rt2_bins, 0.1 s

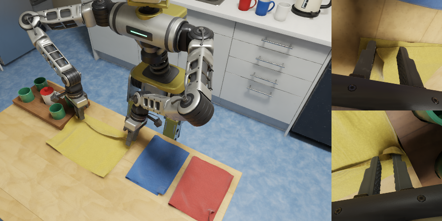R 326 -206 829, 9 1 -100, -27 -96 -4, 19. L 321 76 829, 35 -12 -93, 94 7 34, 33. Base. Camera 807 524 1691, -60 -35 -72, -51 86 1

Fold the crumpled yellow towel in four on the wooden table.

0 128 128 128 128 128 128 212 128 128 128 128 128 128 179 128 128 128
